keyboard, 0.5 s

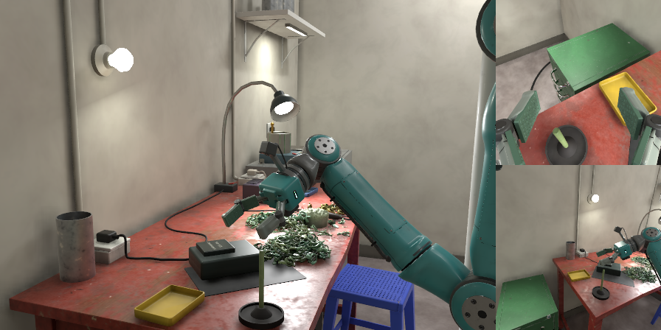R -8 241 780, -67 46 -59, -66 0 75, 84. Camera 413, 0 16 99, 100 0 0

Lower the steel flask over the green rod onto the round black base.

> a96 w60 e5 z12
